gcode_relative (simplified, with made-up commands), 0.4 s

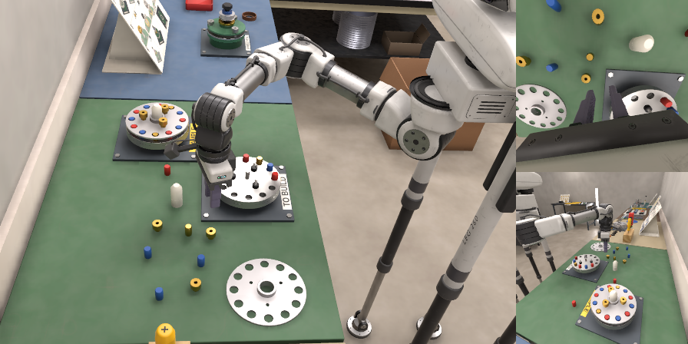R 720 85 952, 0 -1 -100, 29 -96 0, 26. Base. Camera 743 895 1729, -11 -75 -65, -99 7 8

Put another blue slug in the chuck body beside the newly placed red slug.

G91 G1 X17.5 Y86.1 Z-8.3 A-0.1 B-0.1 C8.2 S26.5
